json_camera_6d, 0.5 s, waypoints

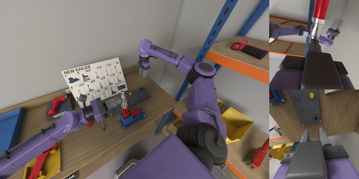R 66 -118 705, 0 70 72, -49 -63 61, 38. L -80 54 448, 85 -37 36, -52 -61 60, 4. Base. Head -34 46. Camera 621, 0 -69 -72
{"right": {"position": [0.066, -0.118, 0.705], "rotation": [-0.872, 0.351, -0.342, -0.490, -0.627, 0.606], "gripper": 0.038}, "left": {"position": [-0.080, 0.054, 0.448], "rotation": [0.003, 0.697, 0.717, -0.519, -0.612, 0.597], "gripper": 0.004}, "base": [0.000, 0.000, 0.000], "head": [-0.601, 0.803]}

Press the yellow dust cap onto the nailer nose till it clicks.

{"right": {"position": [0.066, -0.118, 0.705], "rotation": [-0.872, 0.351, -0.342, -0.490, -0.627, 0.606], "gripper": 0.038}, "left": {"position": [-0.083, 0.055, 0.446], "rotation": [0.003, 0.697, 0.717, -0.519, -0.612, 0.597], "gripper": 0.019}, "base": [0.000, 0.000, 0.000], "head": [-0.599, 0.802]}
